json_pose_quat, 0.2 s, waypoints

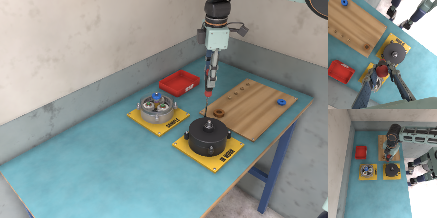R 546 34 1095, 0 0 -100, -76 65 0, 31. Base. Camera 83 720 1583, 56 -57 -60, -72 -70 -1
{"arm": {"position": [0.546, 0.034, 1.095], "rotation": [0.003, -0.420, 0.907, 0.001], "gripper": 0.031}, "base": [0.000, 0.000, 0.000]}

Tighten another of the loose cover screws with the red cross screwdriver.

{"arm": {"position": [0.546, 0.034, 1.098], "rotation": [0.003, -0.589, 0.808, 0.002], "gripper": 0.000}}
